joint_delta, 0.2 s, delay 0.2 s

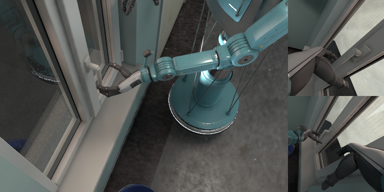R joints 32 -12 -25 116 -15 -114 18, 452 -62 1163, 0 0 -100, 100 0 0, 96, tips 15 -12 123, 21 106 124, 4 106 125. L joints 25 -5 -9 62 6 -14 85, 648 77 1014, 62 -75 -22, -72 -66 22, 82, tips 15 2 125, 21 -95 125, 4 -95 125. Torso joints 476. Camera 765 647 1935, -21 -42 -88, -92 38 3

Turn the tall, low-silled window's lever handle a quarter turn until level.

L541460518419415542558499t500500500i500500500m500499500
